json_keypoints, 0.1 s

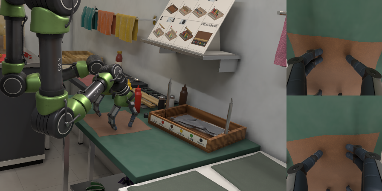R 441 -43 23, -1 0 -100, -100 2 1, 58, tips 0 -38 146, 12 37 147, -12 37 147. L 445 122 23, -1 0 -100, 100 -2 -1, 58, tips 0 38 145, 12 -37 147, -12 -37 147. Base. Camera -190 -1122 532, 53 80 -28, 84 -53 10
{"right": {"points": [442.1, -42.7, 143.1, 479.8, -43.9, 22.6, 401.6, -41.9, 23.5], "thumb": [0.0, -38.4, 145.6], "index": [11.5, 36.9, 146.9], "middle": [-11.5, 36.9, 146.9]}, "left": {"points": [446.2, 121.9, 143.3, 483.6, 121.2, 22.9, 405.7, 122.7, 23.9], "thumb": [0.0, 38.2, 145.4], "index": [11.5, -36.8, 146.6], "middle": [-11.5, -36.9, 146.5]}, "base": [0.0, 0.0, 0.000]}

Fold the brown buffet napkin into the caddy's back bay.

{"right": {"points": [441.6, -42.6, 138.3, 479.8, -43.6, 17.9, 401.0, -41.7, 18.8], "index": [11.5, 36.8, 146.9], "middle": [-11.5, 37.2, 147.0]}, "left": {"points": [445.5, 121.8, 138.7, 483.4, 121.2, 18.2, 404.9, 122.6, 19.1], "index": [11.5, -36.9, 146.6], "middle": [-11.5, -36.8, 146.6]}}
